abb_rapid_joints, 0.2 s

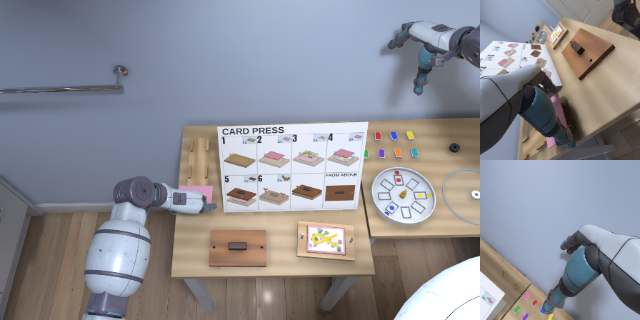R joints 52 47 -17 113 48 -89 28, 702 -329 1216, 13 7 -99, 99 5 14, 119, tips 21 -14 152, 30 130 154, 6 130 155. L joints 29 44 -23 94 85 -75 -94, 616 286 845, 33 -9 -94, 23 97 -2, 73, tips 21 6 154, 21 -121 155, 9 -54 86. Torso joints 554. Base. Camera 86 199 1991, 50 -7 -87, -21 -98 -4
T_ROB_R: MoveAbsJ [52.3,47.4,-16.7,113.1,48.1,-89.3,28.3], vmax, fine, tool0;
T_ROB_R: g_MoveTo 119.0;
T_ROB_R: Set_thumb [21.3,-13.6,151.9];
T_ROB_R: Set_index [29.9,129.6,153.6];
T_ROB_R: Set_middle [5.8,130.3,154.5];
T_ROB_L: MoveAbsJ [29.1,44.0,-22.6,94.0,84.5,-74.6,-94.0], vmax, fine, tool0;
T_ROB_L: g_MoveTo 73.0;
T_ROB_L: Set_thumb [21.4,6.0,153.8];
T_ROB_L: Set_index [21.1,-120.6,155.3];
T_ROB_L: Set_middle [8.6,-54.1,85.7];
Set_torso [554.1];
Set_base [0.0,0.0,0.0];

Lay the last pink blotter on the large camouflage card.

T_ROB_R: MoveAbsJ [52.3,47.5,-16.6,113.2,48.1,-89.3,28.3], vmax, fine, tool0;
T_ROB_R: Set_thumb [21.2,-13.5,151.9];
T_ROB_R: Set_index [30.0,129.5,153.6];
T_ROB_R: Set_middle [5.7,130.2,154.5];
T_ROB_L: MoveAbsJ [28.0,46.8,-21.2,100.3,85.6,-76.1,-89.1], vmax, fine, tool0;
T_ROB_L: g_MoveTo 57.6;
T_ROB_L: Set_thumb [21.7,-2.3,155.1];
T_ROB_L: Set_index [21.2,-112.2,157.1];
T_ROB_L: Set_middle [8.6,-54.2,83.0];
Set_base [0.1,0.1,0.0];
